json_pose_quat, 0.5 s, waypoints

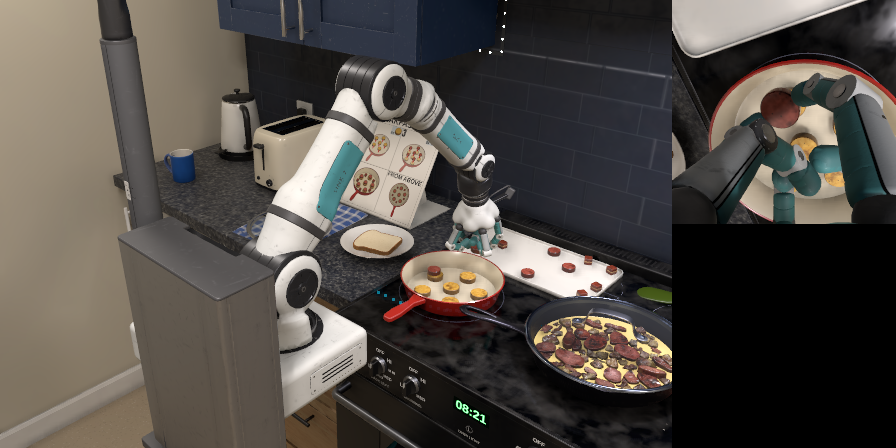R 696 29 96, 27 8 -96, -91 -29 -28, 39, tips 0 28 100, 22 -7 147, 16 22 108, -16 22 108, -22 -6 147. Base. Camera -538 -758 872, 62 64 -44, 71 -70 -2
{"arm": {"position": [0.696, 0.029, 0.096], "rotation": [0.114, -0.800, 0.583, -0.085], "gripper": 0.039, "thumb": [0.000, 0.028, 0.100], "index": [0.022, -0.007, 0.147], "middle": [0.016, 0.022, 0.108], "ring": [-0.016, 0.022, 0.108], "little": [-0.022, -0.006, 0.147]}, "base": [0.000, 0.000, 0.000]}

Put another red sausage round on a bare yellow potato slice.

{"arm": {"position": [0.610, 0.038, 0.077], "rotation": [0.110, -0.787, 0.601, -0.085], "index": [0.015, -0.006, 0.144], "middle": [0.016, 0.021, 0.109], "ring": [-0.015, 0.022, 0.110], "little": [-0.013, -0.005, 0.143]}}
